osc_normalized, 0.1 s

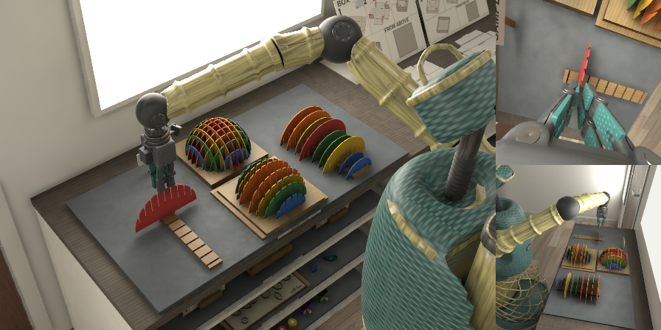R 652 363 911, 0 -1 -100, -100 -5 0, 10. Base. Camera -450 907 2063, 59 -44 -67, -60 -80 0

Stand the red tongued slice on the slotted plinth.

[0.000, 0.001, -0.010, 0.000, 0.000, 0.000, 0.82, 0.000, 0.000, 0.000]
